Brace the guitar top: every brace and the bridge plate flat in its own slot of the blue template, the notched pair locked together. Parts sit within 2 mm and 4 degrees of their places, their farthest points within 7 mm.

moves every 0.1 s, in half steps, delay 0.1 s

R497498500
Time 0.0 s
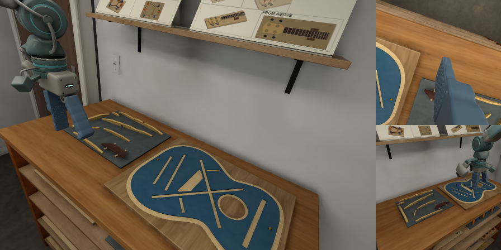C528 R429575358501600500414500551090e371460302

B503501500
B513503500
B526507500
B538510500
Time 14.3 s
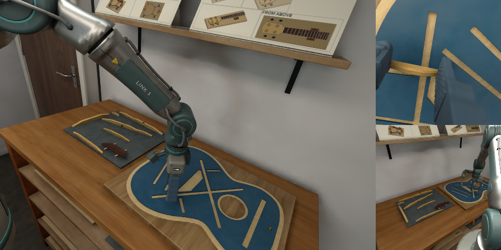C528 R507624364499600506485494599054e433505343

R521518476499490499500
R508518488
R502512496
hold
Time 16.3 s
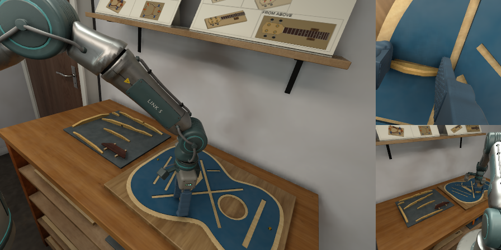C528 R513631360499600505479495598054e437511342

hold
R499498501
R497498503
hold
R496498504
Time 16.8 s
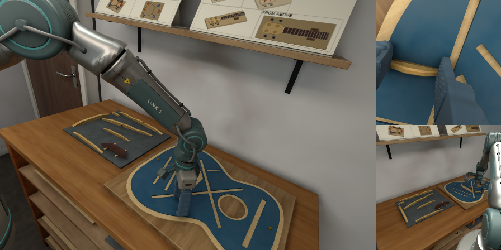C528 R513631360499600505479495598054e437511342

R496498501503500500500
R497498500507500502500
hold
R499496499503500500500
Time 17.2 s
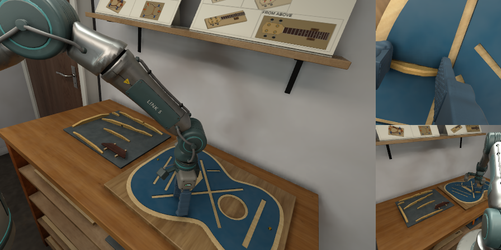C528 R512631361499600507479493597054e437511342

R497498500
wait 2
R497496500501500499510
R497496500501500499508
hold
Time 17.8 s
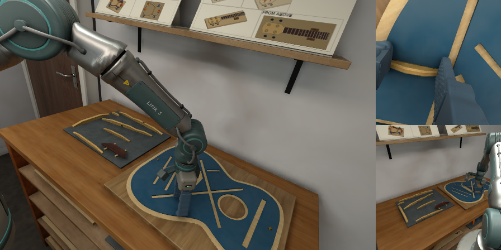C528 R512631360499600508479492597054e437511341

hold
hold
hold
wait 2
R496484498
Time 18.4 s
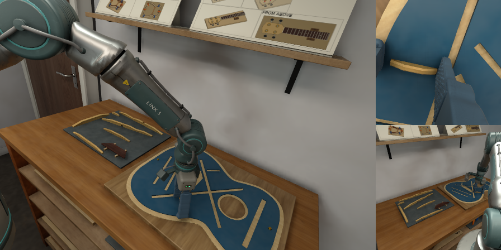C528 R513631361499600509479491597062e437511341

R494472502
R486466515500496500500
R473468532500494500500
R459476553500490500500
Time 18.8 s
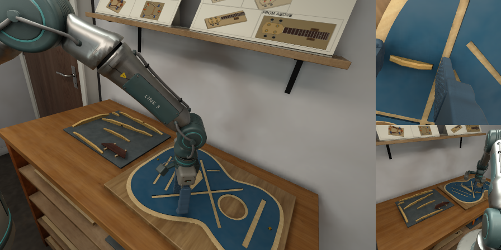C528 R511627362499600509477491597062e436508341

R448482568500488500500
R439490581501486501500
R432492590501486501500
R429494595501484501500
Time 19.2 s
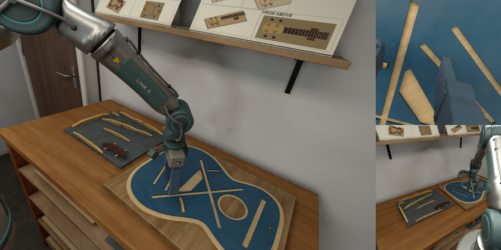C528 R501624377498600509469491595062e430503348

R429496595501484501500
R429496595501484501500
R428498594501484501500
R428496594503482500500
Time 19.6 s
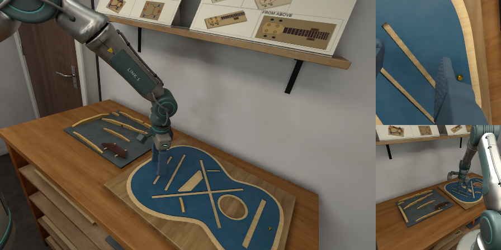C528 R487624396496600508459491591062e423499358

R429496595503484500500
R429496595501484501500
R429498595501484501500
R429498595501482501500
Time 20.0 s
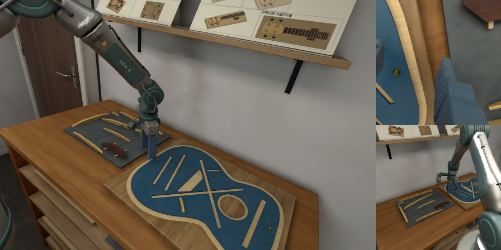C528 R473624416495600508448490585062e417498368

R429498595503484500500
R429496595503484500500
R429496592501484501500
R431496594501484501500
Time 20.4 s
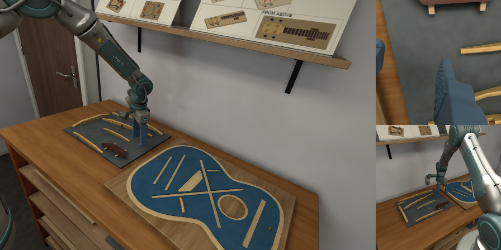C528 R457624438494599508438490577062e408499381

R429498595501484501500
R429498595503484500500
R429498595503484500500
R428496594501484501500
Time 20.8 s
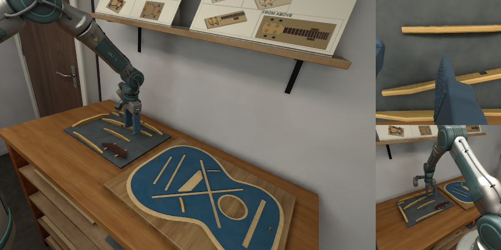C528 R443624457493599508429489570062e401503391

R428498594501482501500
R431498594501482501500
R431498594503484500500
R431498594503484500500
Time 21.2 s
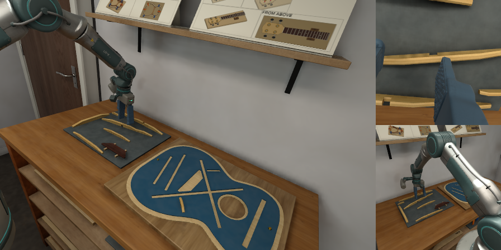C528 R431624474491599507422489562062e396508399

R432498592501484501500
R437500586501486501500
R443500577501486501500
R451502565503488500500
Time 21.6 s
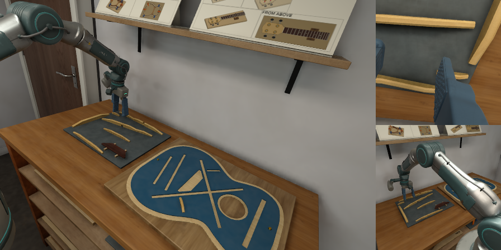C528 R417624493490599506416489553062e389518409

R459506553503490500500
R469508541501494501500
R478510530501496501500
R488510516501496501500
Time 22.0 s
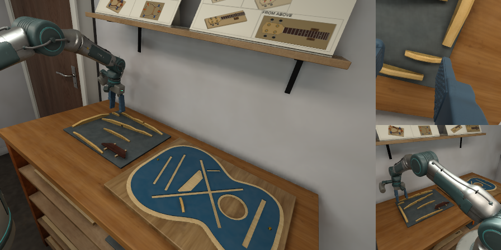C528 R409626505489599505413488548062e385531416

R493510504
hold
R500500497
hold
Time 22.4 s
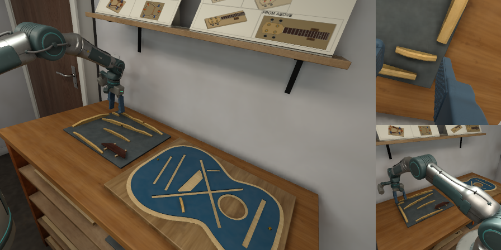C528 R408628506489599506412488546062e384532417

hold
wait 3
R502496493
hold
R503496495
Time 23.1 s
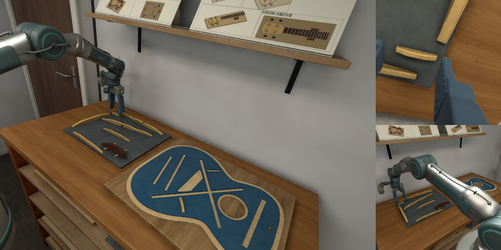C528 R408628506489599506412488547062e385532417

hold
hold
hold
R496500496
R493504495
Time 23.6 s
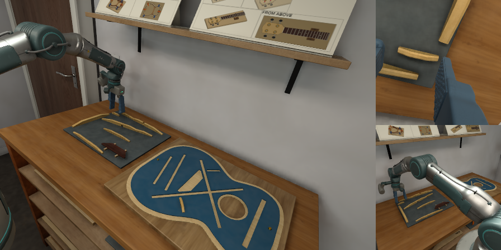C528 R409628505489599506412488547062e385532417

R493510495
R497514497
R500518497
R500518497
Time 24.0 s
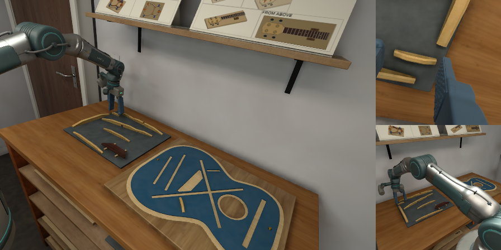C528 R408631505489599506412488547062e385533417

R500518497
R499518496
hold
R500502497
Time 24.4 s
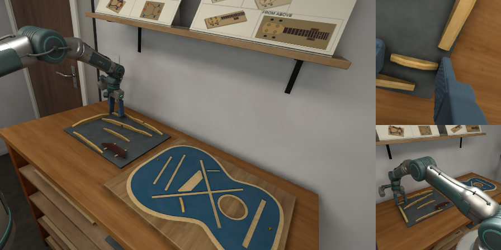C528 R408635505489599506412488547062e385535418

R500500497
hold
hold
R500500497501500501489
hold
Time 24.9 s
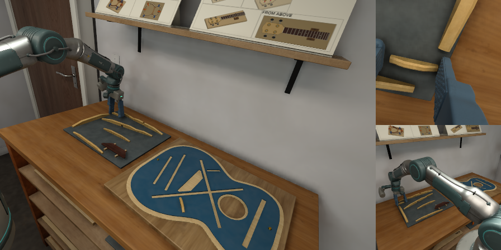C528 R408635505490599506412488547062e385536418

hold
hold
hold
hold
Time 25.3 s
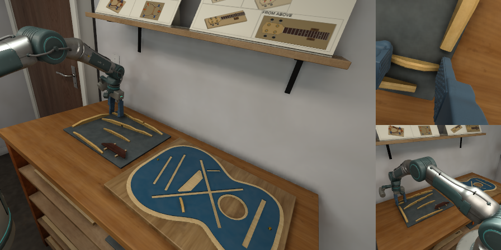C528 R408635505490599506412488547054e385535418

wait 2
R497486497
R497470497
R500450497
R499440496
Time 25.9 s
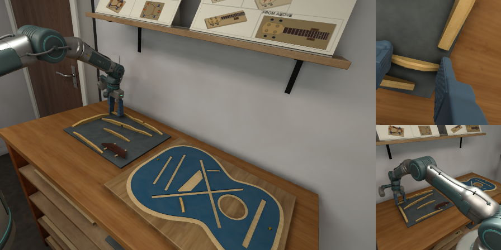C528 R408632505489599506412487547054e384532417

R499444496
R500456497
R500476497
hold
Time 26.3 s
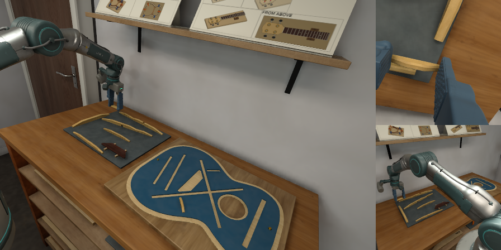C528 R407623505489599506412487547054e384529416

hold
hold
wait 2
B500494500
B499483500
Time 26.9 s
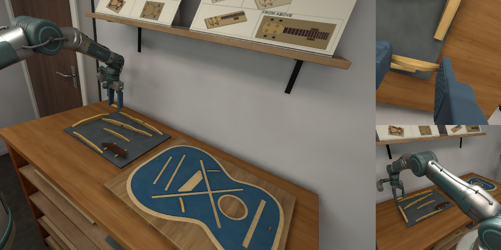C528 R408622505489599506412488547054e384528415

B498469500
B498457500
B498447500
B497440500
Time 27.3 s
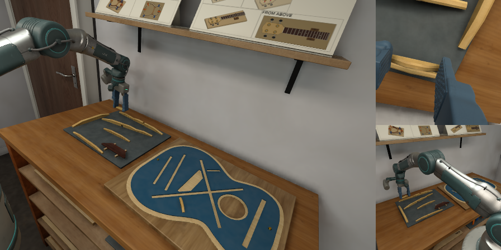C528 R421622496489599506412487547054e398528406

B496434500
B496431500
B497430500
B497433500
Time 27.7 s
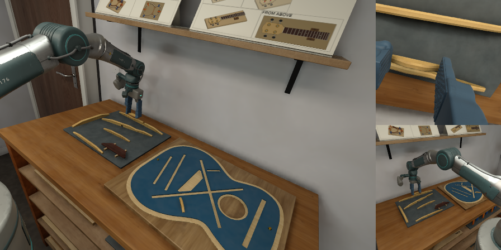C528 R444622481489599506412487547054e420528391

B497437500
B497445500
B498454500
B498466500
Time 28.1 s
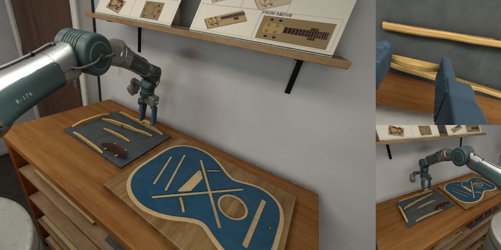C528 R463622468489599506412487547054e439528379

B499479500
B499491500
hold
hold
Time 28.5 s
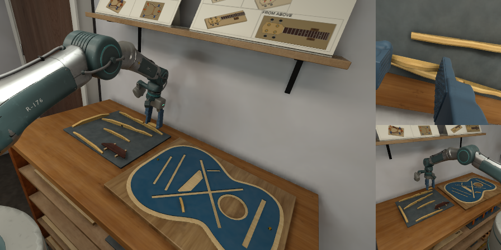C528 R468622465489599506412487547054e444528375

hold
hold
R511496488500498500500
R520498477500494500500
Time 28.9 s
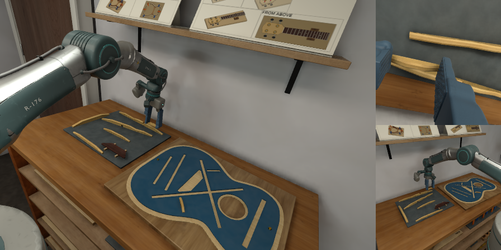C528 R468622465489599506412487546054e444528375

R533498465500492500500
R542498457499490499500
R555496448500488497500
R563498439500484497500
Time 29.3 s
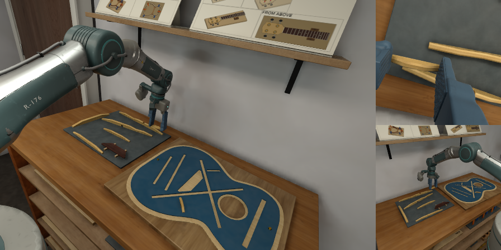C528 R476622457490599505409488540054e448524372

R577498427499482499500
R584498420499480499500
R588500416499480499500
R586500416500480497500
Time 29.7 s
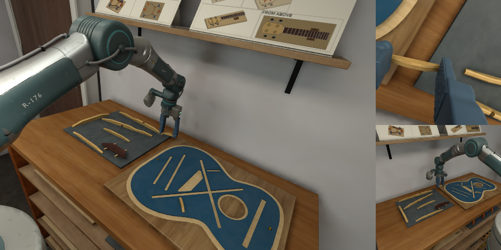C528 R493622442490599503404490527054e456518365

R587498417499478496500
R587498417499478496500
R587500417497478497500
R587500417499480496500
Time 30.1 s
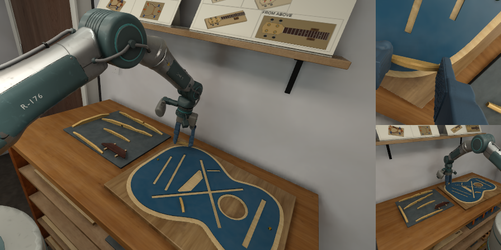C528 R511623426492600502401492512054e465514357

R588498419499480496500
R585500419500480497500
R580502424500480497500
R571506432499482496500
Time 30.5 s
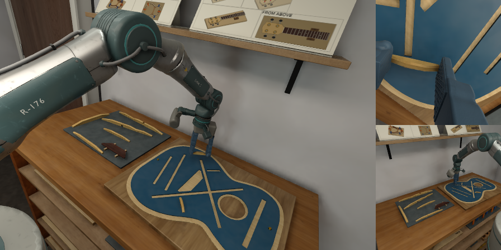C528 R529623410493600501400493498054e474514349

R560506444499486496500
R549510453499488499500
R536514465499492499500
R521518476499494499500
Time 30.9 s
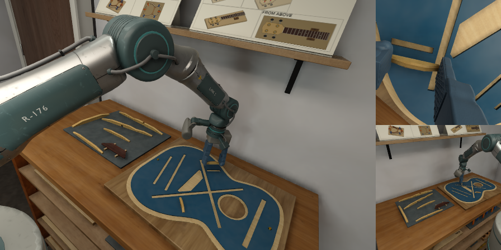C528 R539625400494600500401494489054e478515345

R508516488
R502512496
hold
R497500500
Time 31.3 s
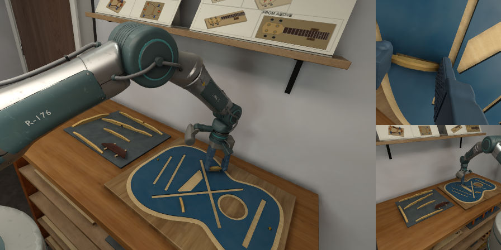C528 R541629398495600499401495488054e481518345

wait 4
R493496501
hold
hold
hold
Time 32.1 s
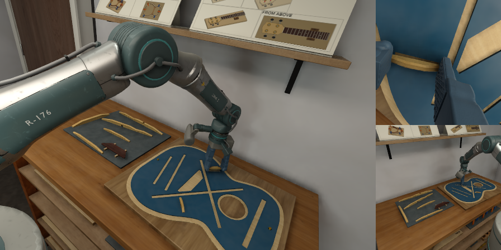C528 R541629399495600499401495488054e481518345

R500504500
R501508501
R499510501
R497506503
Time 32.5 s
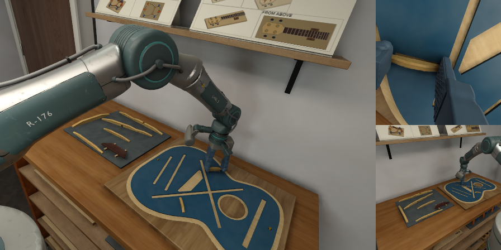C528 R541630399495600499401495488054e481519345

hold
R497498500
R497496500501500499500
hold
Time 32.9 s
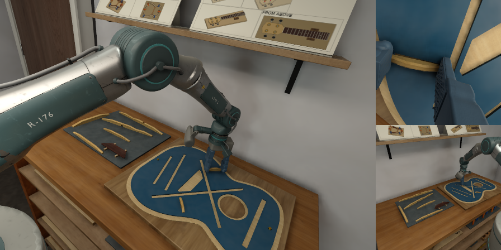C528 R541631399495600499401495488054e481520345

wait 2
R496498498
hold
R493498498
hold
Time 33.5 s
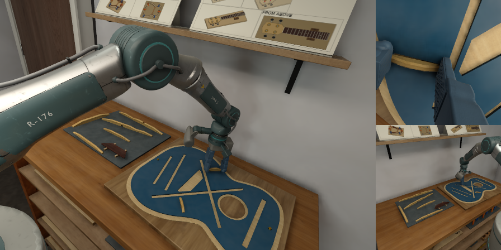C528 R541631399495600500401495488054e481519345

R496498498500500503500
R497498500498500507500
hold
hold
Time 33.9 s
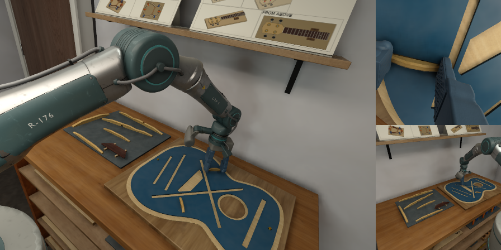C528 R541631399492600499401492488054e482521345

hold
R496498498500500500508
hold
hold
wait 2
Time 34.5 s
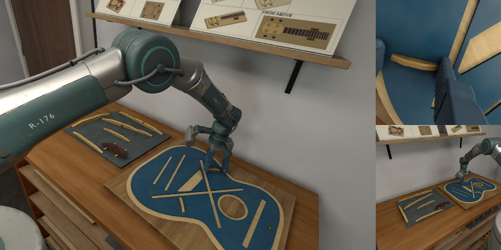C528 R541632399492600499401492488062e482521345

hold
R497484500
R494472500
R477466502501494499500
R453472504500488500500
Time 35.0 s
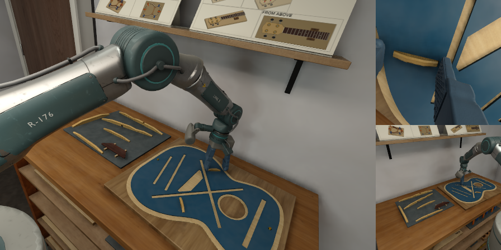C528 R539628399492600499401492487062e480518345

R427478509500482500500
R410484510499478499500
R395490511499474499500
R383492513500470500500
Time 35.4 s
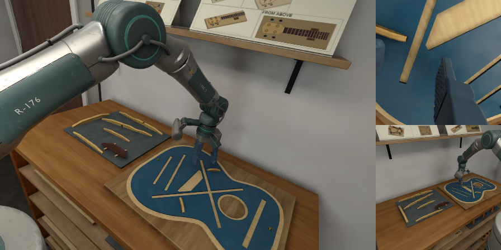C528 R525625401493600498404493475062e474510345

R379496514500470500500
R377496513500470500500
R376498514500468500500
R377496516501468501500
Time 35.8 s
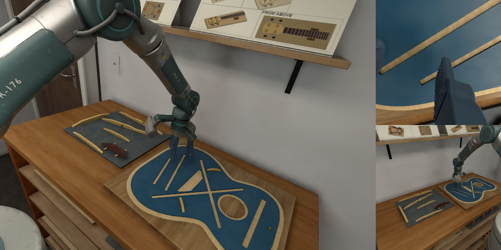C528 R498625404495600497413494452062e458498348

R379496514501470501500
R380496513500470500500
R379498514500470500500
R379498514499470501500
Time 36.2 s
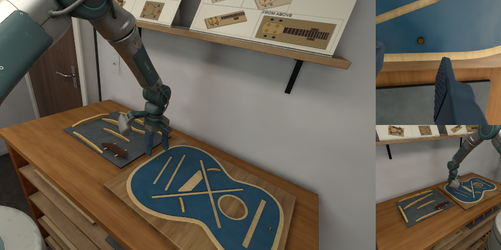C528 R477625407496600496423495436062e448494350

R389500513500472503500
R400500511501474501500
R416504508501478501500
R430506506500482500500
